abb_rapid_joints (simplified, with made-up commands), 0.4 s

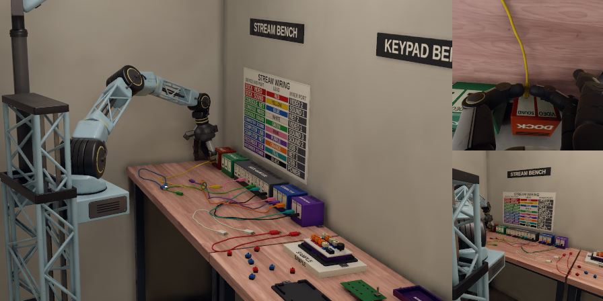R joints -47 63 -38 57 30 60 -62, 877 430 46, 19 -4 -98, 22 97 0, 7, tips 0 -18 159, 30 97 175, 0 13 161, -30 97 176. Torso joints 469. Base. Camera -898 -2158 818, 57 79 -23, 81 -58 1
MoveAbsJ [-46.6,63.2,-38.2,57.2,30.4,59.6,-61.7], v10, fine, tool0;
g_MoveTo 7.3;
Set_thumb [0.0,-17.8,158.9];
Set_index [30.3,96.7,175.4];
Set_middle [0.0,12.7,160.7];
Set_ring [-30.3,96.9,175.8];
Set_torso [469.2];
Set_base [0.0,0.0,0.0];

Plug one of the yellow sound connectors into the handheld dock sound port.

MoveAbsJ [-46.8,62.0,-36.9,59.7,31.4,57.9,-62.9], v30, fine, tool0;
g_MoveTo 11.4;
Set_thumb [0.0,-18.8,157.9];
Set_index [30.3,121.7,159.6];
Set_middle [0.0,15.9,160.7];
Set_ring [-30.3,121.8,159.0];
Set_base [-0.1,0.0,0.0];
